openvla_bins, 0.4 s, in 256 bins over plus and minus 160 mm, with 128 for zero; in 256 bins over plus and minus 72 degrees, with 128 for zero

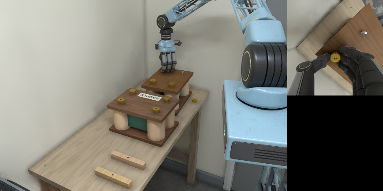R 135 -174 1564, 3 89 46, 31 43 -85, 28, tips 0 -26 176, 30 22 178, 0 25 179, -30 22 178. Base. Camera 754, -3 -88 -47

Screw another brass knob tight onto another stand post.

128 128 128 130 190 160 15 128 144 120 128 121 125 128 119 125 128 121 125 128 128 128
